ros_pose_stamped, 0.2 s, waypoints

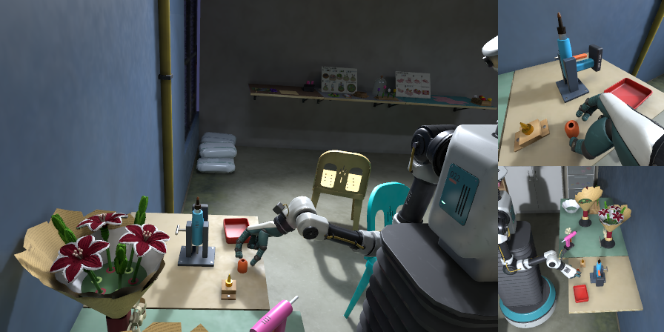R 480 -246 35, 41 45 -79, 67 -74 -7, 39, tips 15 20 124, 24 73 125, 6 74 125, -10 41 63, -22 40 58. Base. Camera 602 582 697, -12 -91 -39, -99 10 7
pose: {position: {x: 0.4799, y: -0.2464, z: 0.0355}, orientation: {x: -0.887, y: -0.332, z: -0.286, w: 0.146}}
gripper: {position: 0.0388}
thumb: {thumb_x: 0.0147, thumb_y: 0.0198, thumb_z: 0.1242}
index: {index_x: 0.0237, index_y: 0.0733, index_z: 0.1250}
middle: {middle_x: 0.0058, middle_y: 0.0741, middle_z: 0.1252}
ring: {ring_x: -0.0097, ring_y: 0.0413, ring_z: 0.0632}
little: {little_x: -0.0218, little_y: 0.0397, little_z: 0.0582}
base: {forward: 0.0000, left: 0.0000, turn_left: 0.000}

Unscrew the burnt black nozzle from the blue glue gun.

pose: {position: {x: 0.4728, y: -0.2547, z: 0.0591}, orientation: {x: -0.887, y: -0.332, z: -0.286, w: 0.147}}
gripper: {position: 0.0443}
thumb: {thumb_x: 0.0148, thumb_y: 0.0170, thumb_z: 0.1243}
index: {index_x: 0.0237, index_y: 0.0762, index_z: 0.1256}
middle: {middle_x: 0.0058, middle_y: 0.0766, middle_z: 0.1252}
ring: {ring_x: -0.0097, ring_y: 0.0412, ring_z: 0.0649}
little: {little_x: -0.0215, little_y: 0.0397, little_z: 0.0583}
base: {forward: 0.0000, left: -0.0001, turn_left: 0.000}
